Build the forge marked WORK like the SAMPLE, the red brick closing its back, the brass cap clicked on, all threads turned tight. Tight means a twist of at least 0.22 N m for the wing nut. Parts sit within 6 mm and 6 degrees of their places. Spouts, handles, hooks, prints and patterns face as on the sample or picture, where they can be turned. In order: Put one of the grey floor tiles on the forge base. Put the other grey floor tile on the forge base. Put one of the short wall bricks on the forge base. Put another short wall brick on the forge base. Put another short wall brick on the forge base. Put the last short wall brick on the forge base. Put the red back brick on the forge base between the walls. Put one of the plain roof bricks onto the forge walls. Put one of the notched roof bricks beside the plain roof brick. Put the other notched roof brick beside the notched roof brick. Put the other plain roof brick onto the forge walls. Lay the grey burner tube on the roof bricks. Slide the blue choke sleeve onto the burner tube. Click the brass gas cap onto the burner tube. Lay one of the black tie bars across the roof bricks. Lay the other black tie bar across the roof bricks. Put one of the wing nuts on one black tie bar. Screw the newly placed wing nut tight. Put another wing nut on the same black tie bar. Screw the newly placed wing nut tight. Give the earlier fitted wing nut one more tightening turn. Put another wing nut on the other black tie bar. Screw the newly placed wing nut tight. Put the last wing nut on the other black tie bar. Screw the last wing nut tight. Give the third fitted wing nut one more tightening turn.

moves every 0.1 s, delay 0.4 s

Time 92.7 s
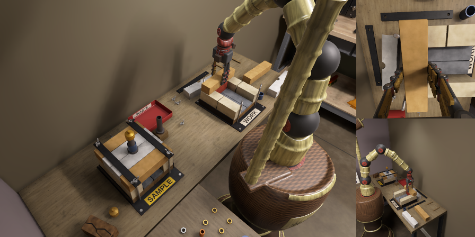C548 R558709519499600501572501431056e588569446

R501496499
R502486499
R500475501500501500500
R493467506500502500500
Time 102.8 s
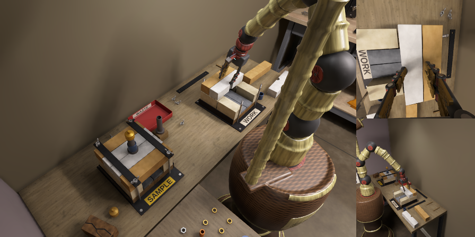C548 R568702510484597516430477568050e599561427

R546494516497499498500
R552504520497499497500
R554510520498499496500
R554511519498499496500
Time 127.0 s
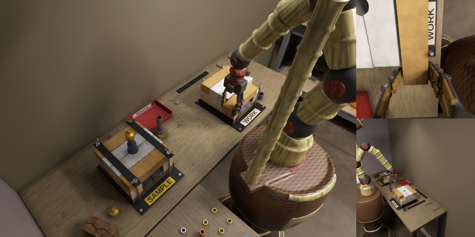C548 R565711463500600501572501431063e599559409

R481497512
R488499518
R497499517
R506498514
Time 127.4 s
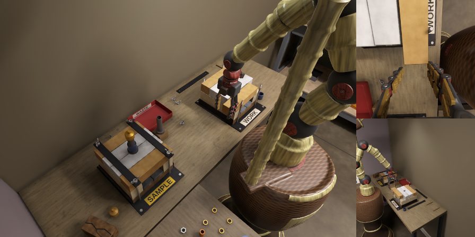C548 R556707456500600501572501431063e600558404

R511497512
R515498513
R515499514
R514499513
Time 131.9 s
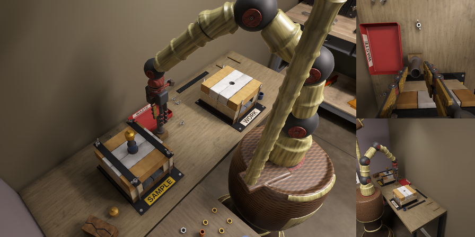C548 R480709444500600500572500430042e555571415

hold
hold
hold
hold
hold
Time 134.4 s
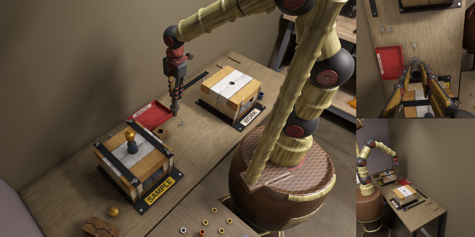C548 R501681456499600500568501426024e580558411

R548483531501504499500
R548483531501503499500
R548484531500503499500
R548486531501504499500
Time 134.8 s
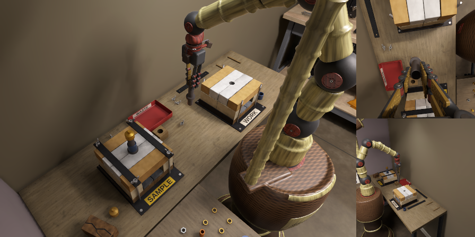C548 R520675469499600500563501423024e591555409

R548486531501504499500
R549488531501504499500
R548490530501504499500
R546493529501504499500
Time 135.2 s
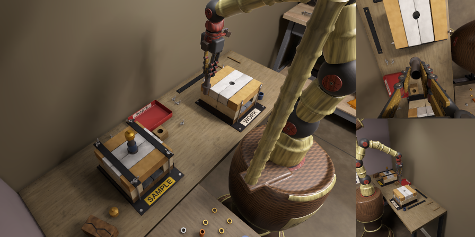C548 R539669481499600500560501420024e599553407

R541497526501503499500
R534502522500502499500
R524509515500502500500
R515513509
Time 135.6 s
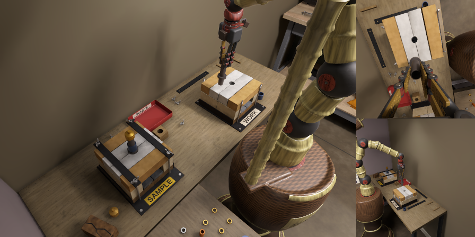C548 R559665494499600500555501416024e602553407

R508509503
R503502500501500499500
hold
hold
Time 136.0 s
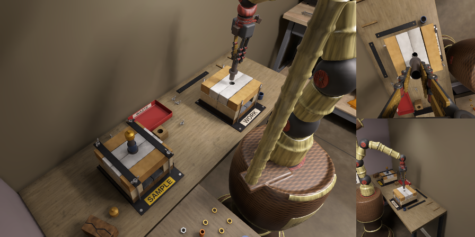C548 R573666503499600500552501414024e603553412

hold
hold
hold
R501498499
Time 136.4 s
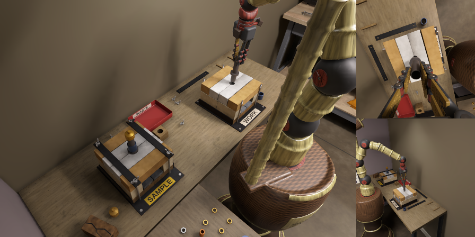C548 R574669504500600501551501414024e603554413

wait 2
R504499503497500503500
R507501507494500506500
R509503510492500507500
R509504509492500506500
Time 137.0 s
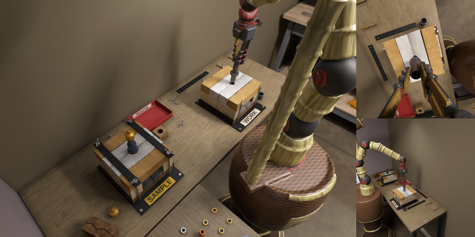C548 R574669504500600501551501414024e603554413

R508503507494500505500
R506501504496500504500
R504501501498500503500
R502504499499500501500
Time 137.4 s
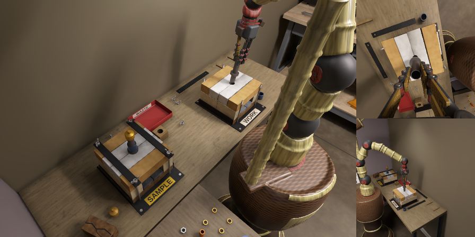C548 R576671507492599492551497414024e603555419

R501504499
R500503500
R501501500501500499500
R500500498502500498500
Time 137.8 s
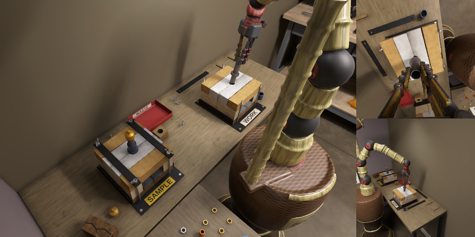C548 R578672509487598487551495414024e603556425

R497498495505500496500
R494498491508500493500
R491499488509500492500
R491500488508500492500
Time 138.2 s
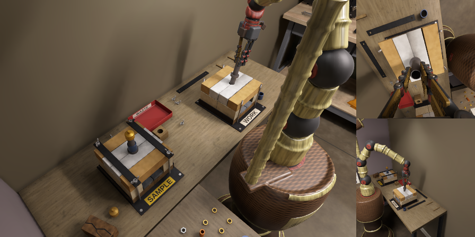C548 R578675509488598487551495414024e603557427

R494499493
hold
hold
hold
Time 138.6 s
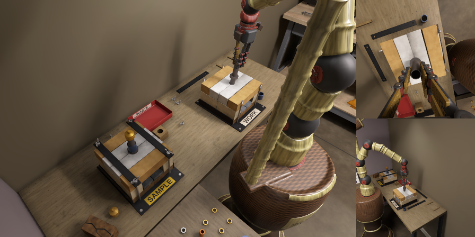C548 R575675505498600498551499414024e602555419

hold
hold
R501497497
R501497496
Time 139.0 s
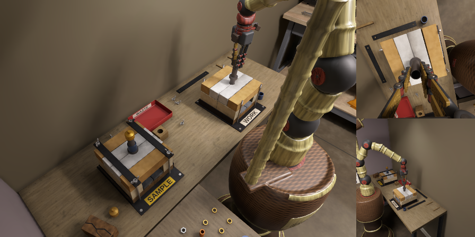C548 R574675505500600499551499414024e601555417

hold
R501498498
hold
hold
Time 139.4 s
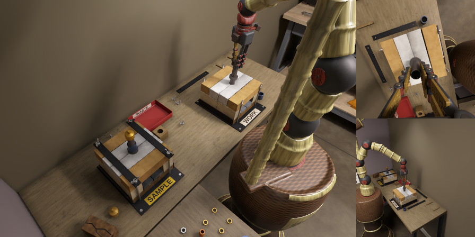C548 R574675504500600500551500414024e602555417

R501505499
R501513499
R501518499
R501516499
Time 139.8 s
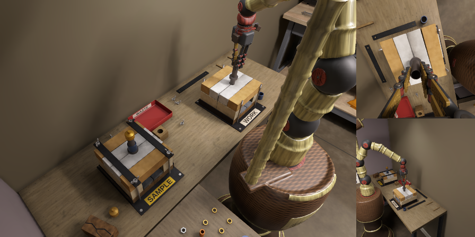C548 R574675504500600500551500414024e602555416

R501512499
R502507499
R502502499
hold
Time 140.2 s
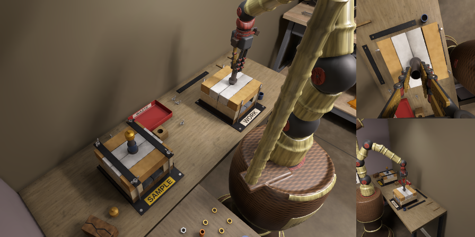C548 R574681504500600500551500414024e601556419

hold
R501500499500500499510
R501500499500500499508
hold
hold
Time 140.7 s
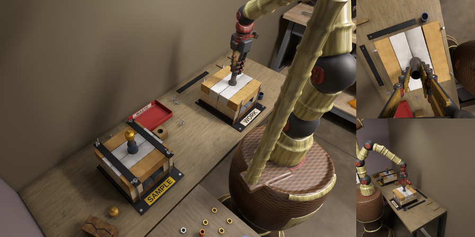C548 R574684504500600500551500414024e600557421

hold
hold
hold
hold
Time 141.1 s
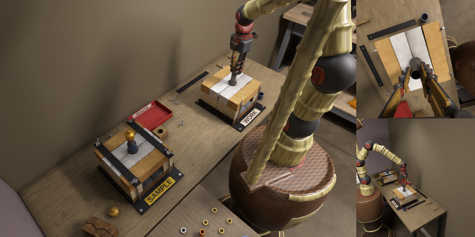C548 R574685504501600500551499414024e600557421

R501491499
R501478499
R511476502500501501517
R529490506500504501500
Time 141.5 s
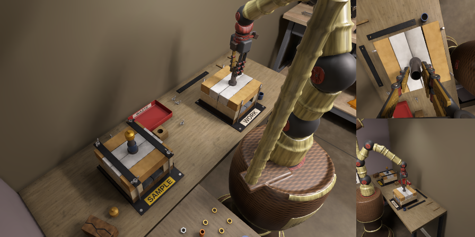C548 R574685504501600500551499414033e600557421

R544506511500507500500
R552515513500508500500
R554518514501508500500
R554519512501509500500
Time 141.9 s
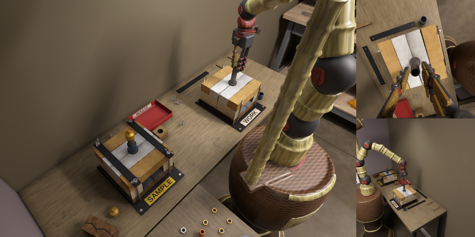C548 R577678504500600500550500413033e601555418

R553520512501509499500
R552522512501508499500
R546530511501507499500
R537540508501505499500
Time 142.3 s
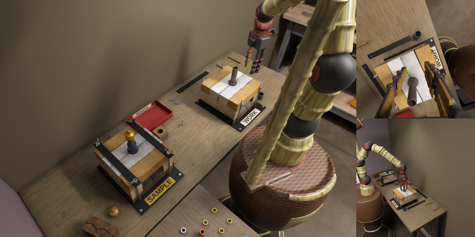C548 R598685510499600500540500408050e605557422

R524548505500504499500
R512551502
R504549499
R501543498
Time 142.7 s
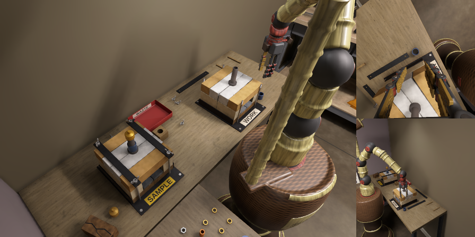C548 R618696515499600500529501404050e611560431

R499536498
R499529497
R499519498
R500508498501500500500
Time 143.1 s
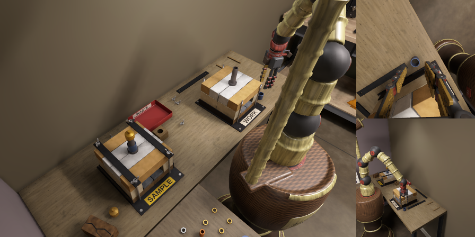C548 R623716516499600500527500404050e615569445

hold
hold
hold
hold
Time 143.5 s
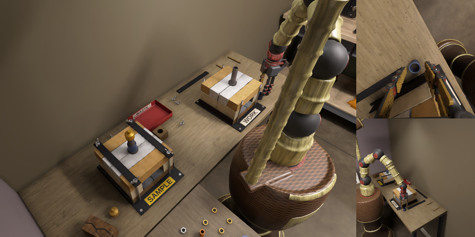C548 R623728516500600500527500404050e615575452

hold
R498498500
R498498500
hold
R499499499
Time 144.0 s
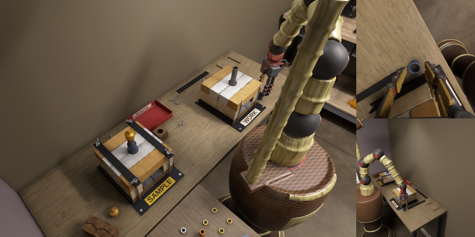C548 R623728516499600501527501404050e615575452

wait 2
R500503499
R500510499
R500514499
R499514499
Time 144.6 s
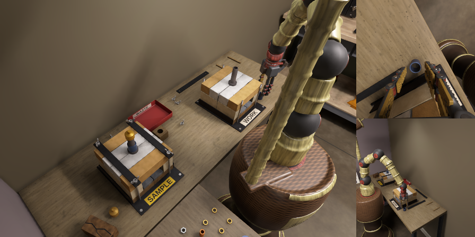C548 R622728516499600501527501404050e615575452

R499511499
R500508498
R500504498
hold
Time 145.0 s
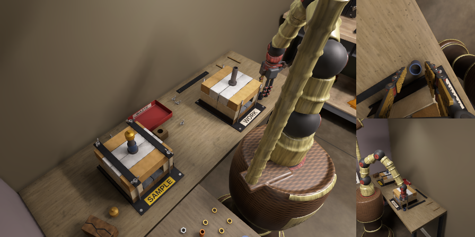C548 R622732516499600501527501404050e616577455

hold
R500498499500500500473
hold
hold
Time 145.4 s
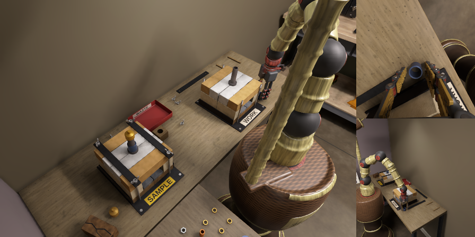C548 R622736516499600501527501404050e616580457

hold
R499498498
hold
hold
hold
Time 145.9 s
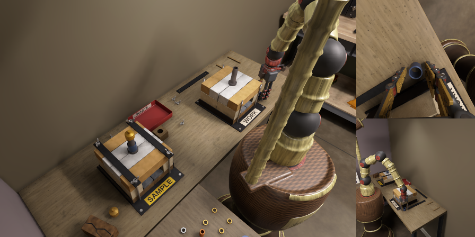C548 R622736516499600501527501404049e616580458

hold
hold
hold
hold
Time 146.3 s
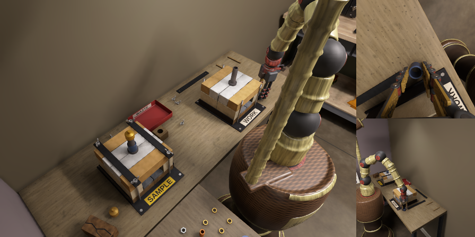C548 R622736516499600501527501404034e616580457

R500485499
R500471499
R500455499
R499448498
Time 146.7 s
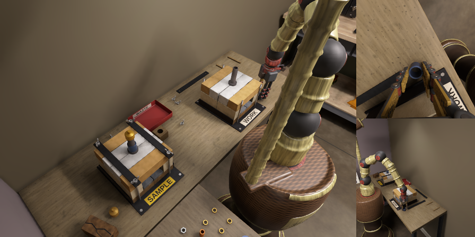C548 R622736516499600501527501404033e616580457

R498442499
R496442499
R490443498
R482445495
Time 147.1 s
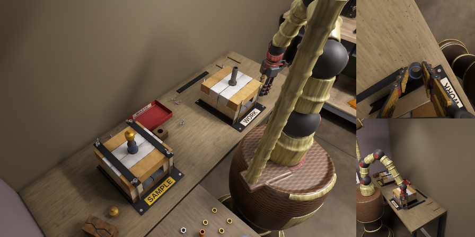C548 R622726516499600501527501404033e615574451

R473449492
R466453490
R460458489
R456462488
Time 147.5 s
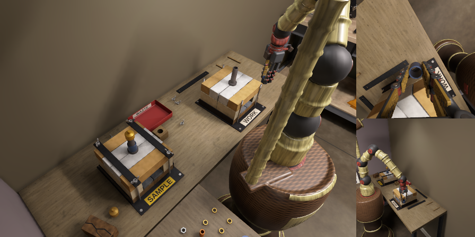C548 R621703516500600501527501404033e613564437

R453467487
R452470486
R452473486
R454476487500500501500
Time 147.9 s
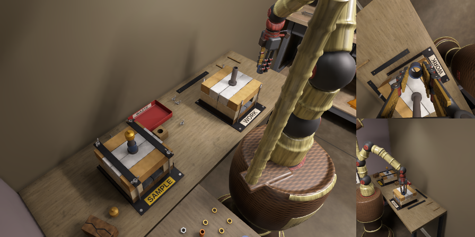C548 R607684512500600501527501404033e608557424

R458481488
R463486489
R472495492
R480502494
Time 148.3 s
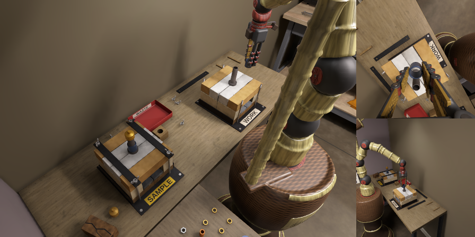C548 R588672507500600501527501404033e605554415

R490504497
hold
hold
hold
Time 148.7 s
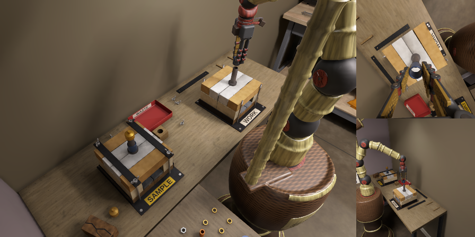C548 R572667503500600501527501404033e603553412

hold
hold
R502499499
R503499499
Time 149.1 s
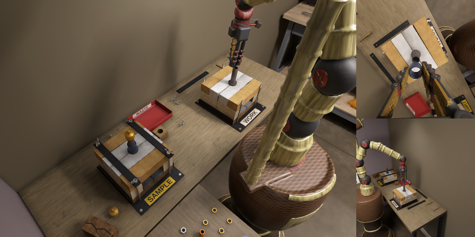C548 R570668502499600501527501404033e602553413

hold
hold
hold
R506501500
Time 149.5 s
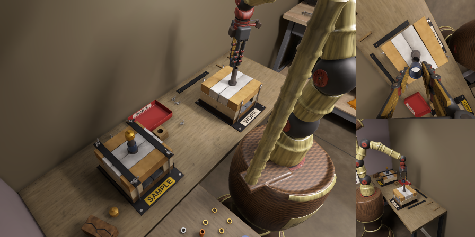C548 R570668502499600501527501404033e602553413

R510504501
R512505502
R510504502
R506504501
R503505499501500499500
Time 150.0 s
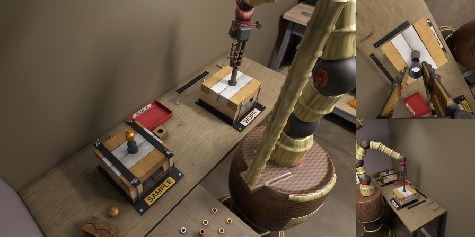C548 R571669502499600501527501404033e602553413

R501505499
R500505499
R501503499
hold
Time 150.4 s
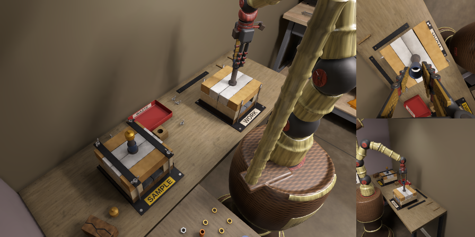C548 R574671503499600501527501404033e602554414

hold
hold
R501509499
R501521499
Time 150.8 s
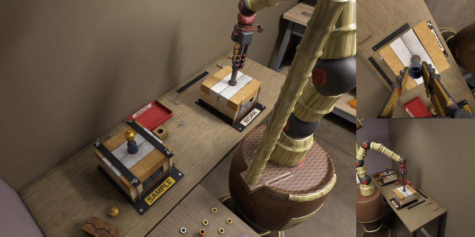C548 R574674503500600502527501404033e602554415

R501530499
R501532499
R501530499500500501500
R502527499
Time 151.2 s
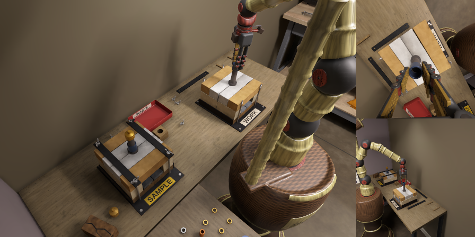C548 R574677503500600502527502404033e602554415

R502520499
R501513499
R501505499
hold
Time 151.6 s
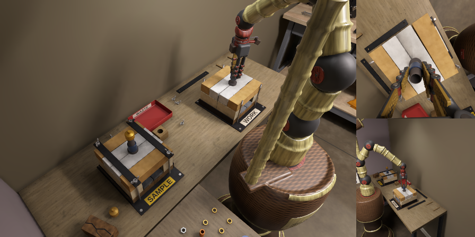C548 R574690503500600501527501404033e600557422

hold
R501498499
hold
hold
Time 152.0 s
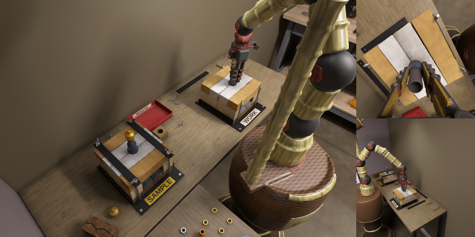C548 R574695503499600501527501404033e599559426

hold
R501499500500500500510
R501499500500500500508
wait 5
R501498499
R501493498
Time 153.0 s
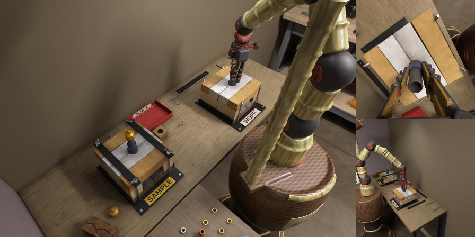C548 R574695503500600501527501404033e599559426

R501482498
R501467499
R501453500
R501453500
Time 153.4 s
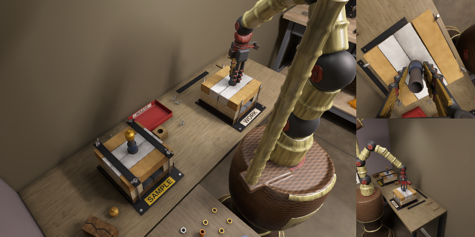C548 R574695504500600501527501404042e599559426

R501471500
Re501507495
R501500500
Re502515494
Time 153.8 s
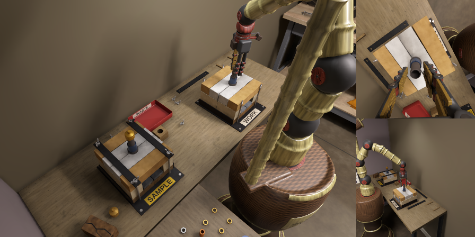C548 R574681503499600502527502404042e601556419

R500497497500500500506
R490488485500501500500
R478478471500503500500
R466483458500504500500
